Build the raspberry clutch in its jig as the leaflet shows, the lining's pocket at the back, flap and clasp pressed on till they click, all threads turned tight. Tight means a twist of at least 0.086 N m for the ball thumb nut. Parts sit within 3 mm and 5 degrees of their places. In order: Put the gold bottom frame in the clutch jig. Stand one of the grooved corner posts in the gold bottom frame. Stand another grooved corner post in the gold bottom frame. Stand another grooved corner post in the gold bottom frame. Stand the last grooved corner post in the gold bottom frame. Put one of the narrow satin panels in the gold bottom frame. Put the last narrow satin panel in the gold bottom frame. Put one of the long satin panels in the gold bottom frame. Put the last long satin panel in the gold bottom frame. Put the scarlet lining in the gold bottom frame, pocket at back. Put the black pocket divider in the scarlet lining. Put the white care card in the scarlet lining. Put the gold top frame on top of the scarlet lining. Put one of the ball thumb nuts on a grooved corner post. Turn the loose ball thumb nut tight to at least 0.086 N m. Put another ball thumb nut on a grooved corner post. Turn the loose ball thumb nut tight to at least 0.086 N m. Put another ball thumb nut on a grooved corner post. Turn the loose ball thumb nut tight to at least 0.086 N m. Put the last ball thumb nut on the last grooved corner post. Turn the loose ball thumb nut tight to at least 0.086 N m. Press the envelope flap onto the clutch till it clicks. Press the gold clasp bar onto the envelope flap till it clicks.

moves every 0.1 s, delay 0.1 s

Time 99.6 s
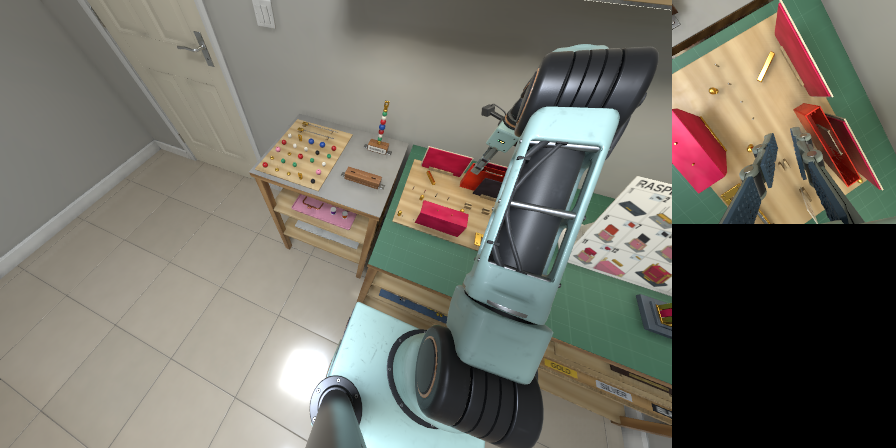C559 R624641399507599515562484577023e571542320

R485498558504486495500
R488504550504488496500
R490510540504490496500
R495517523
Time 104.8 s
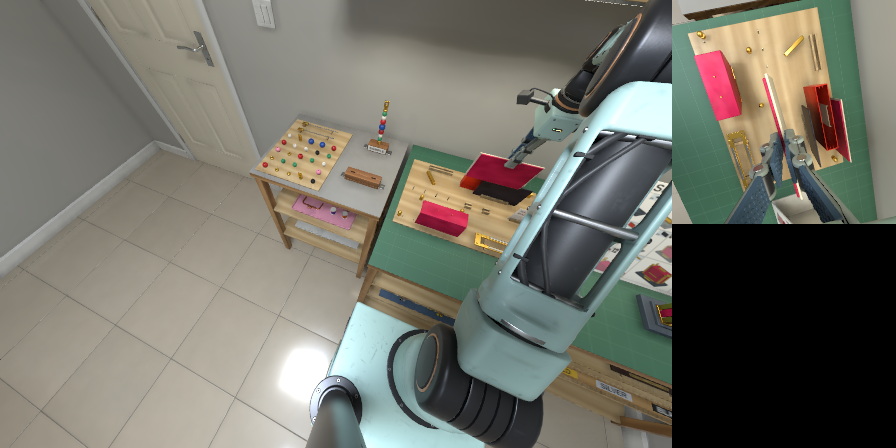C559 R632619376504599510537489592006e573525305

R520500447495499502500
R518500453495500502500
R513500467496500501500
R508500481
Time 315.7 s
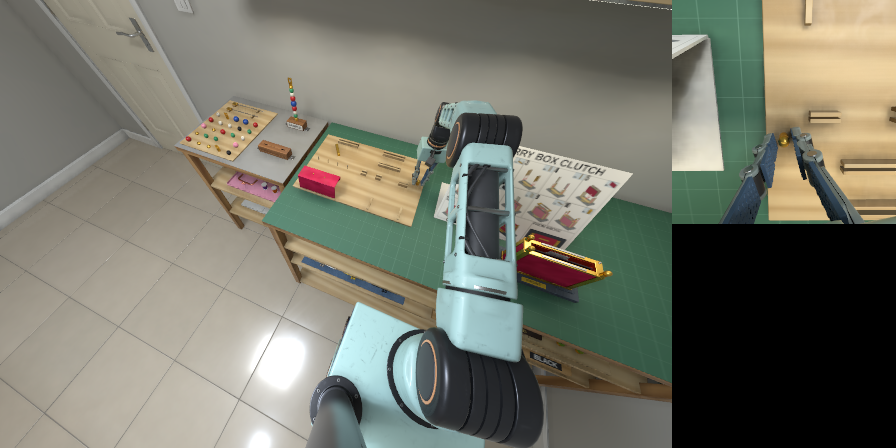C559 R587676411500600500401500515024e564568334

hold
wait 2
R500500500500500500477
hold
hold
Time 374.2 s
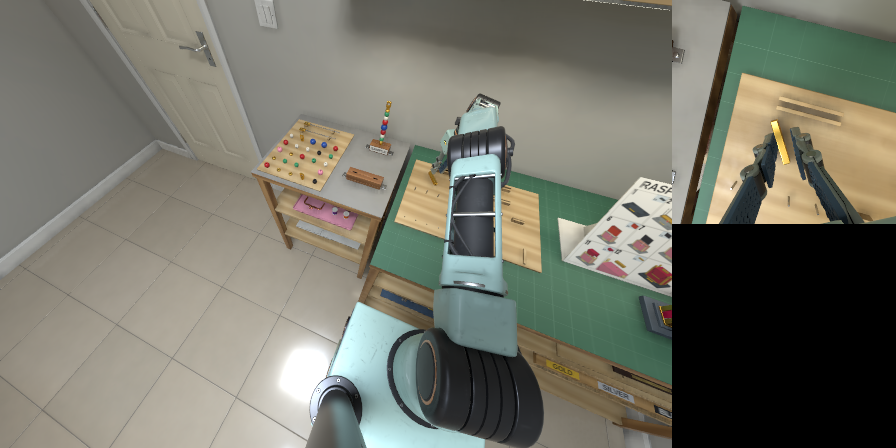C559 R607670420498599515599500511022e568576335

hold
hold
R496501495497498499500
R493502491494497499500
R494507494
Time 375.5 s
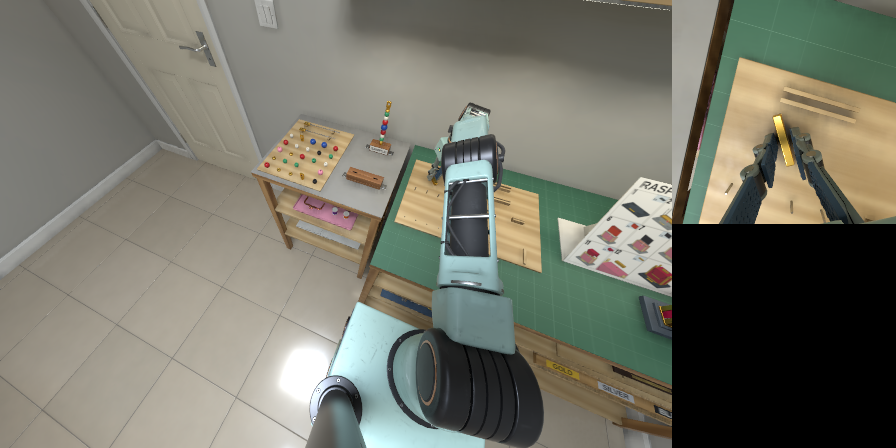C559 R605677418499599510599500513022e567581336

hold
hold
hold
hold
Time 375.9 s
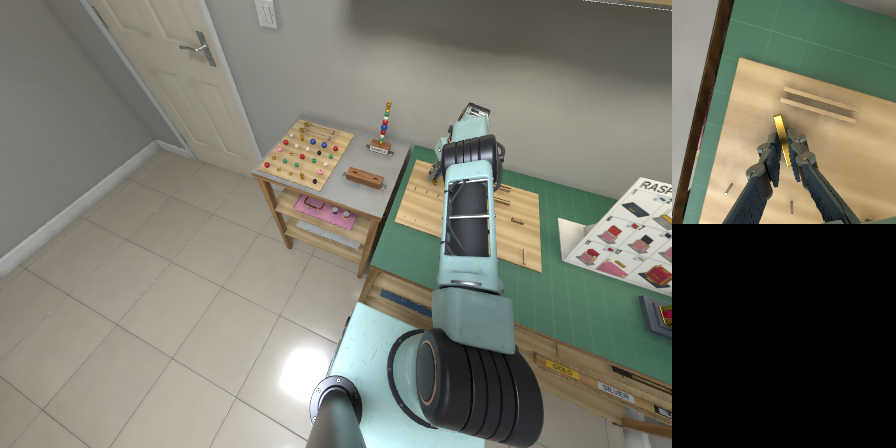C559 R605677418499599510599500513012e567581336

hold
hold
hold
R500490500
R500477500
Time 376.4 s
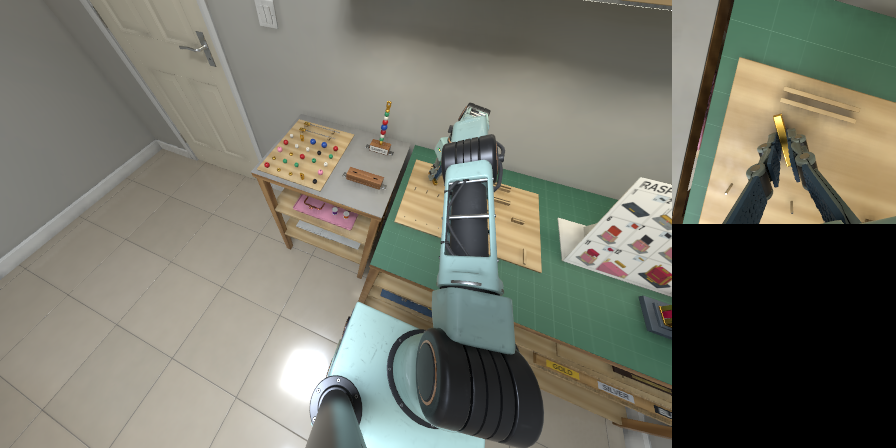C559 R605677418499599510599500513011e567580336

R500459500
R500446499
R500438498
R502439494499499500500
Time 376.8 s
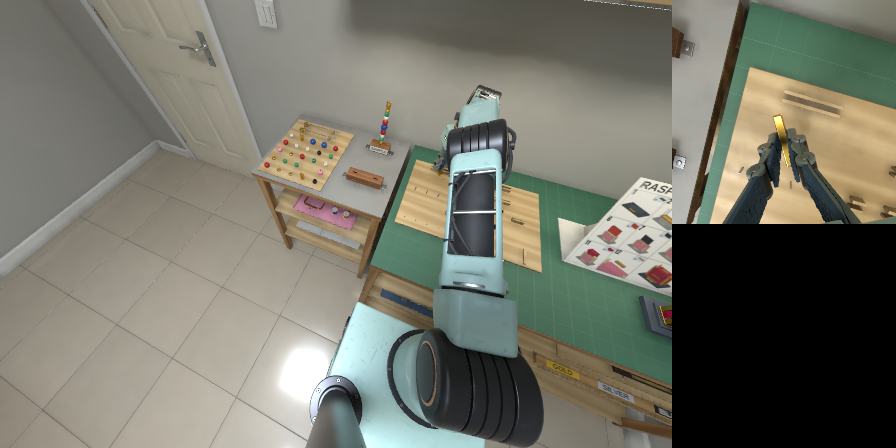C559 R605661418499599511599500513011e565571334

R509447480498496499500
R516458465498493499500
R521475452498491500500e492455481
R525490444497489499500e495460479
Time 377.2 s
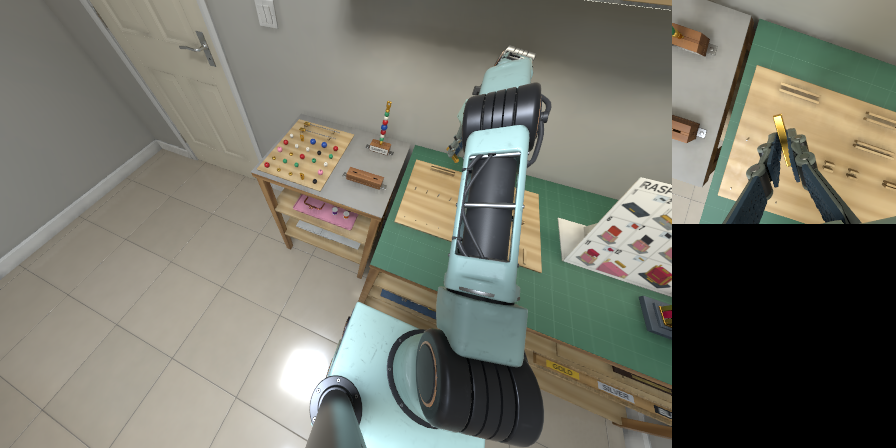C559 R608638410499600510598499519011e564553329

R526500442497488499500e501466479
R527501440497487499500
R526500441497488499500
R526501442497488499500
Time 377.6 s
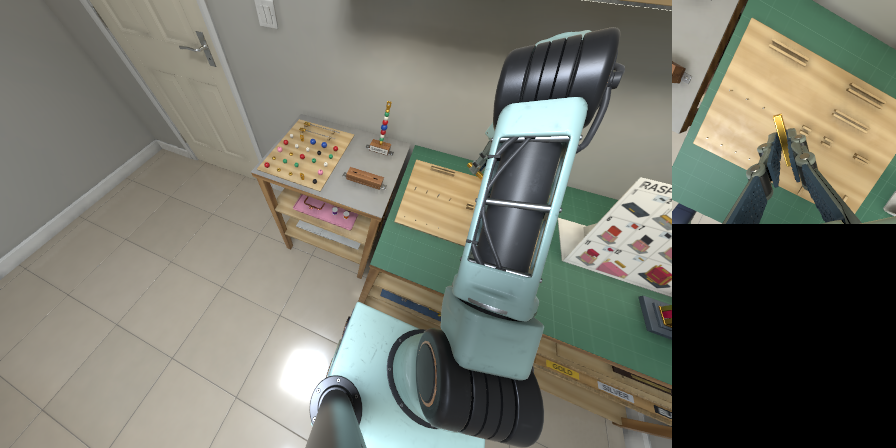C559 R620635385499600507593498536011e563537319

R526501441496488499500
R526500443497489499500
R526500444497489499500
R523500448497490500500
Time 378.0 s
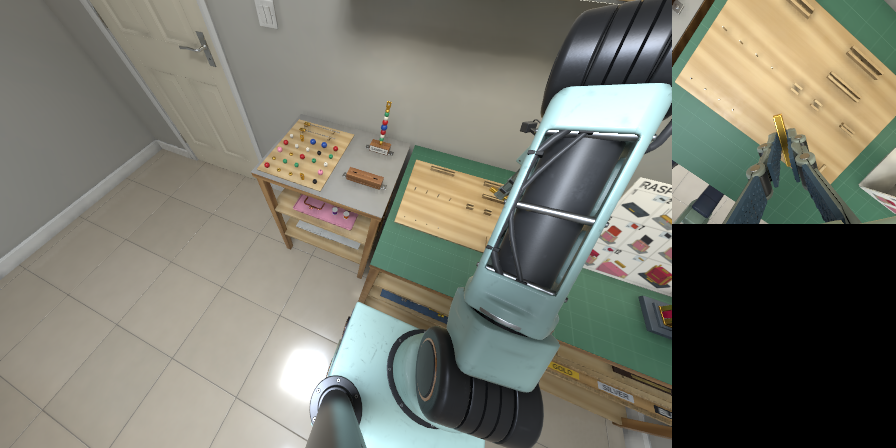C559 R631636360500600503585498552011e567527310

R517500461497492500500
R511500475498495500500
R505500488
hold
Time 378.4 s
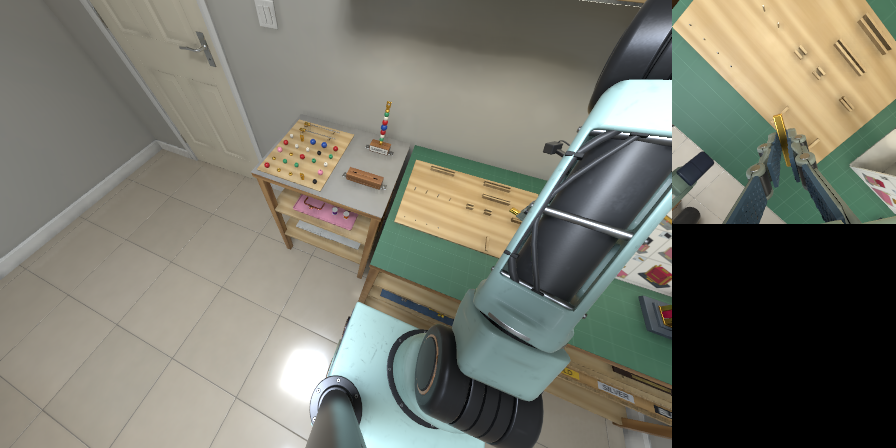C559 R639636342500600500578500562011e572523303

hold
hold
hold
B500498500
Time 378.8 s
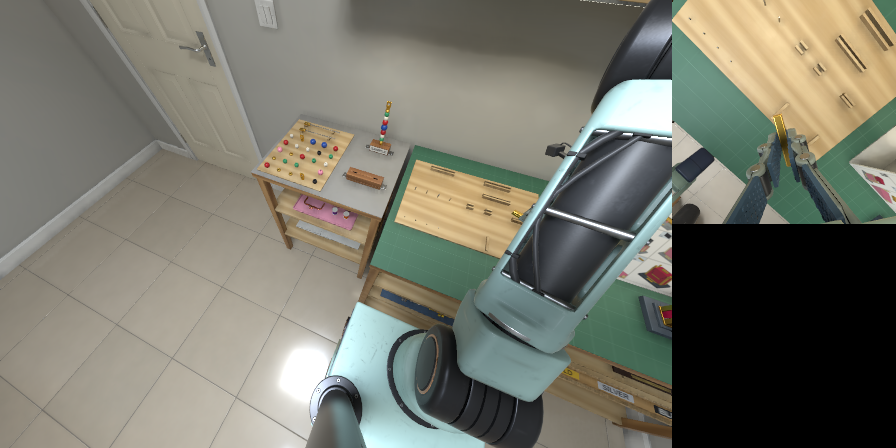C559 R639636342500600500578500562011e572523303

B500495500
B500490500
B500486500
B500482500
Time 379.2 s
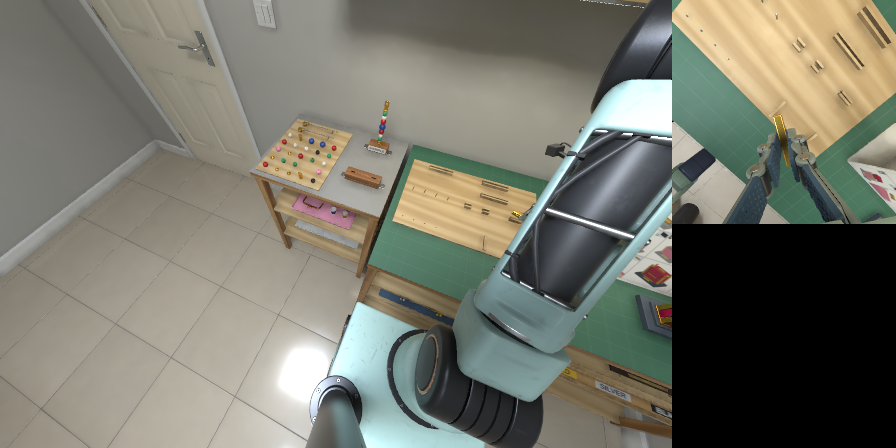C559 R639636342500600500578500562011e571523304

B500479500
B500476500
B500473500
B500470500
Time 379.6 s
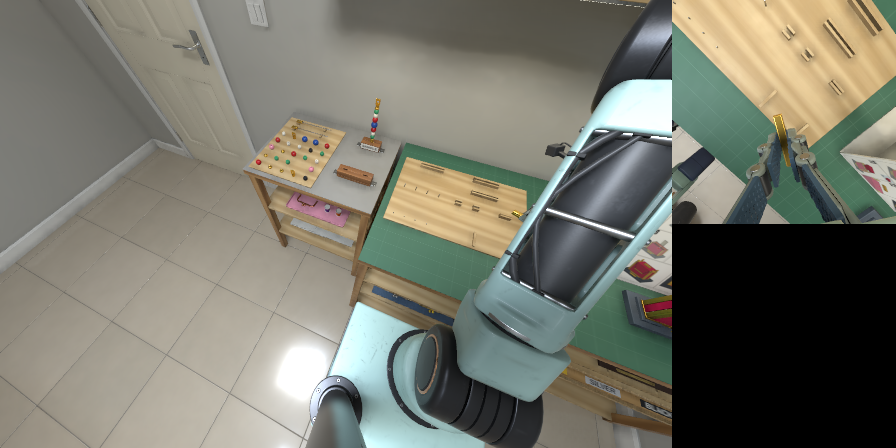C559 R639636342500600500578500562011e571523304

B500468500
B500466499
B500464499
B500462500
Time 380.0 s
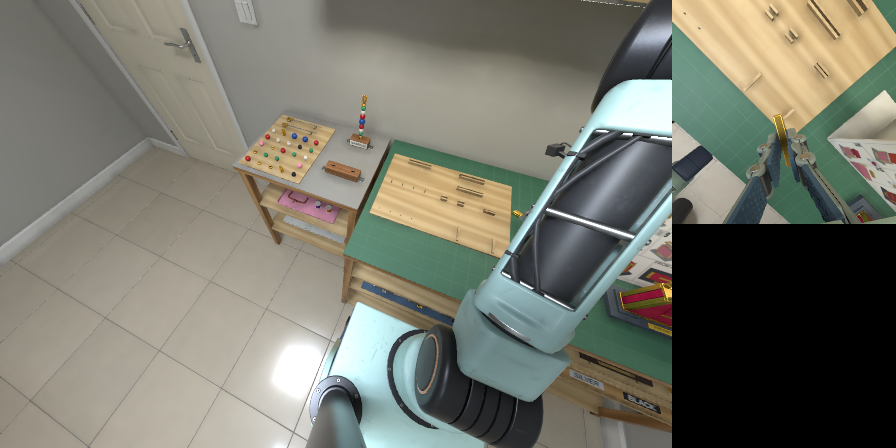C559 R639636342500600500578500562011e572523303

B500462500
B500463500
B500463500
B500462500
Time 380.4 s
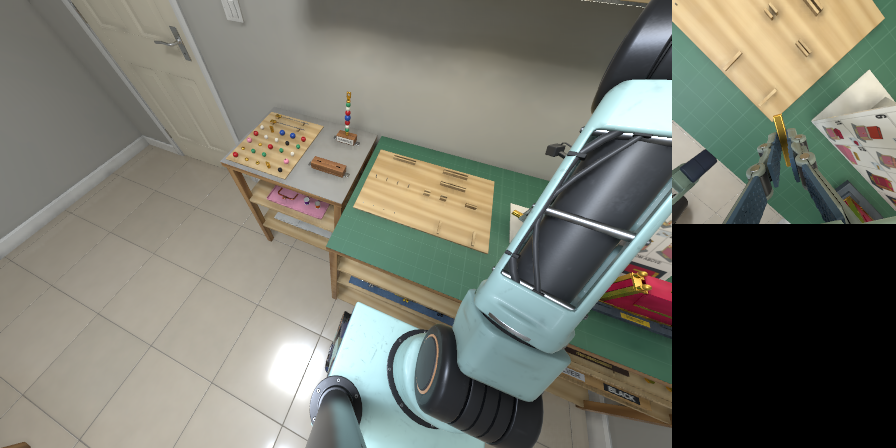C559 R639636342500600500578500562011e570523304

B500462500
B500465500
B500467500
B500469500
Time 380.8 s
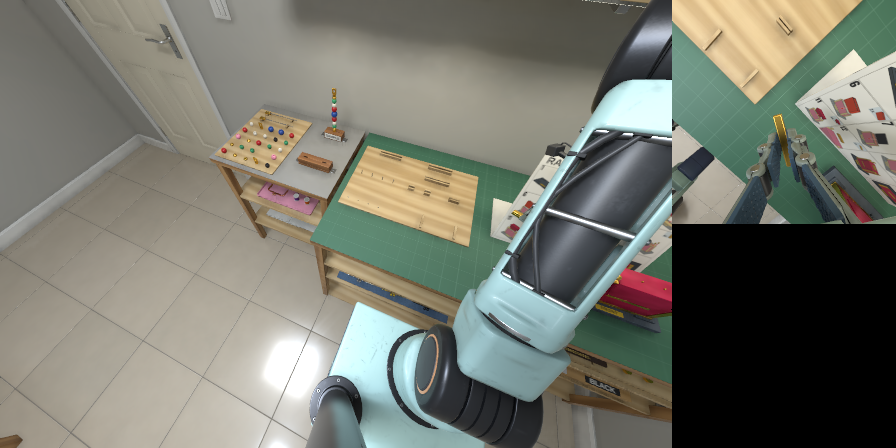C559 R639636342500600500578500562011e572523303

B500472500
B500474500
B500477499
B500480499
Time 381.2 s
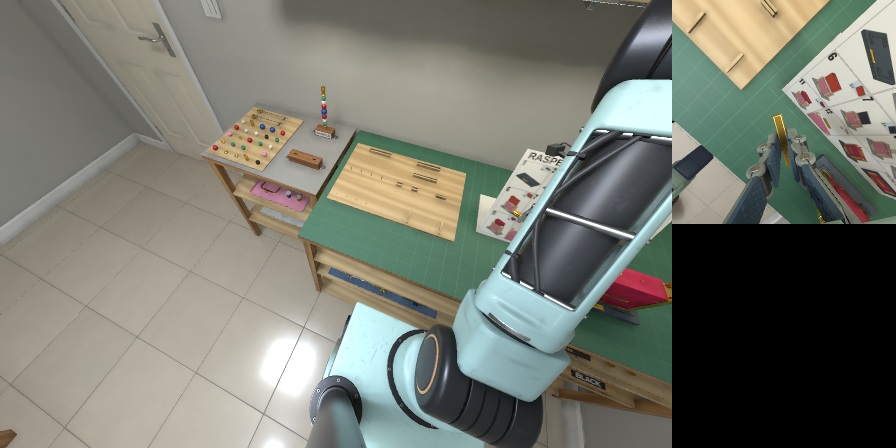C559 R639636342500600500578500562011e572523303

B500484500
B500488500
B500493500
B500497500
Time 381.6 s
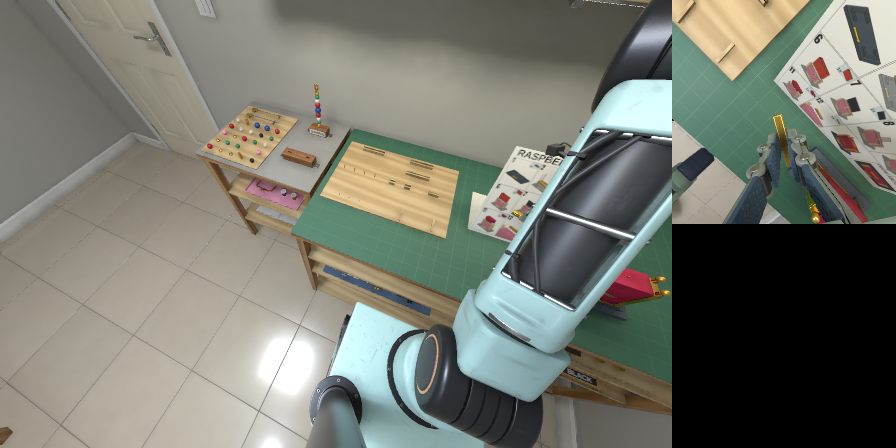C559 R639636342500600500578500562011e572523303

hold
hold
hold
R507500495500498500500
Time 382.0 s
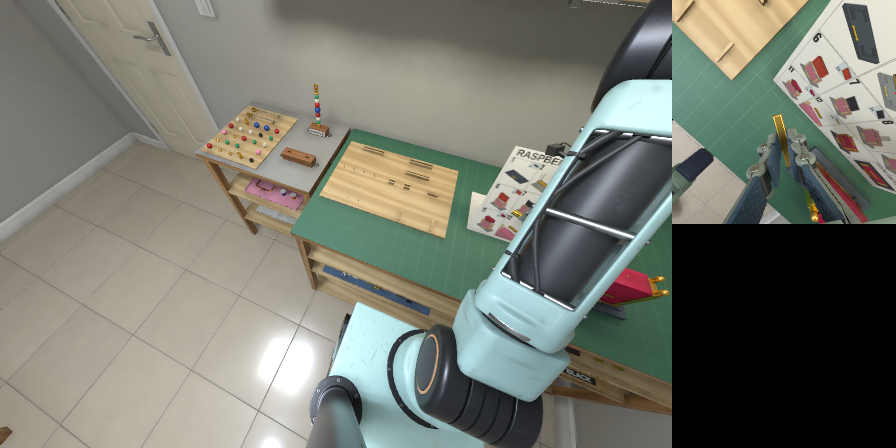C559 R639636342500600500578500562011e572523303

R516499488500496501500
R528499480501493502500
R538499473502490502500
R545499468502488502500
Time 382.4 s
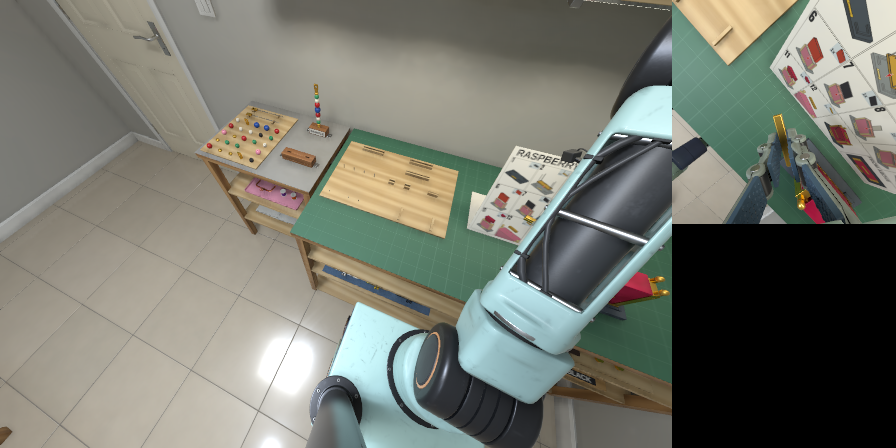C559 R648635335498600500573501568011e577524302

R549498465502487502500
R550498465502487502500
R549498465502487501500
R548498466502487501500
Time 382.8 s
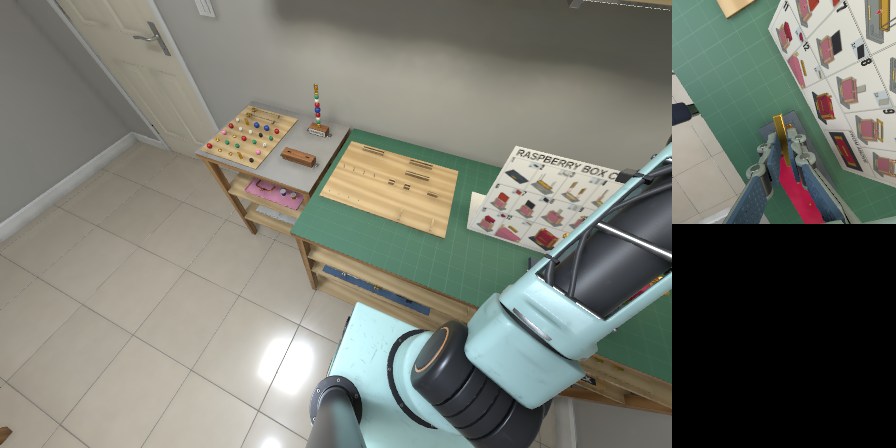C559 R672634319494600502556502583011e597532294

R547499466502488501500
R543502469502489501500
R535505475502491501500
R521510485501494500500
